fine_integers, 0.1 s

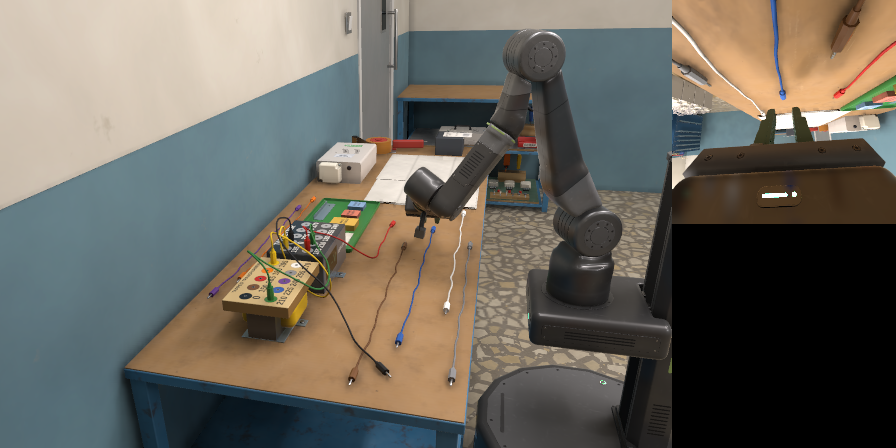R 435 -72 64, 0 -76 -64, 100 0 0, 23. Base. Camera 288 1344 628, 26 -89 -38, -96 -27 -3
43462,-7191,6370,17017,17049,-7929,2306,0,0,0

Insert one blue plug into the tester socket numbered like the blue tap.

43509,-7853,6136,17018,17051,-7928,2306,0,1,2
